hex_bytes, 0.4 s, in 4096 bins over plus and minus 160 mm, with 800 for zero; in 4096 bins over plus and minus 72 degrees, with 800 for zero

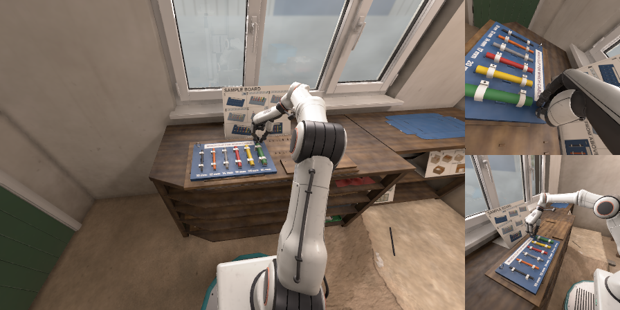R 155 516 698, 1 100 -1, -96 1 27, 0, tips 21 60 176, 30 84 178, 6 78 176, -14 57 94, -30 56 85. Base. Head -7 42. Camera 578, 0 67 74, 100 0 0

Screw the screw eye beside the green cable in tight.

7F4800803800800800FFF8058167FA8008008008027F47FC800800800800800800800800800800800
